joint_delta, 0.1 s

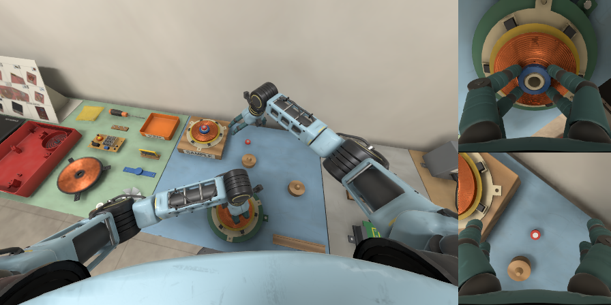R joints 53 19 -56 67 45 -73 107, 626 -118 116, 32 12 -94, 34 -94 0, 112, tips 19 -77 125, 19 77 125, -19 76 125, -19 -76 125. L joints 31 11 -77 105 33 -100 102, 281 -38 52, 0 0 -100, -94 -35 0, 33, tips 19 24 131, 19 -25 131, -19 -25 131, -19 25 131. Torso joints 786. Base. Head -4 57. Camera 124 -5 672, 54 -3 -84, -6 -100 0

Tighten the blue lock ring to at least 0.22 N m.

Ri500500500m500501500r500499500 L500500500500500500500481t500487496i500519494m500519494r500482494 B500500500 E501500
